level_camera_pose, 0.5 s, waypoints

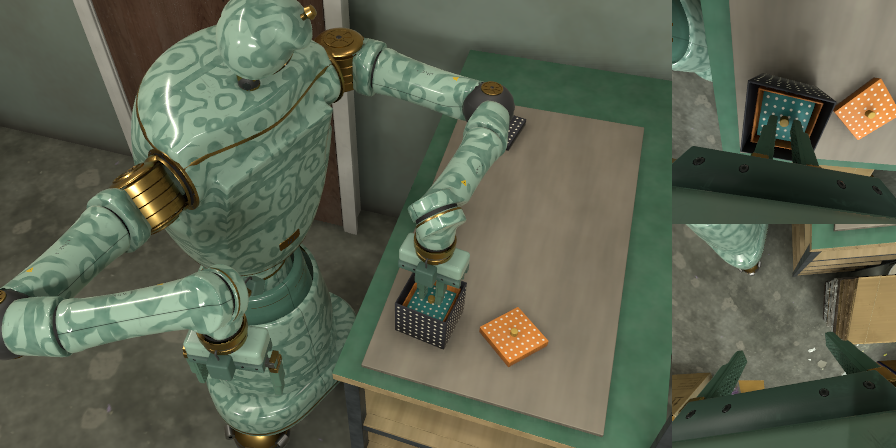R -207 931 531, 1 100 0, 98 -1 -21, 110. L 102 1030 745, -1 100 -1, 88 0 -47, 20. Camera 1121, -5 74 67, 100 7 0
R448733383501600500598499479110 L525758436499600499588500453020

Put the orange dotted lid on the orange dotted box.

R448733383500600500598500480110 L537747433499600499579500438026
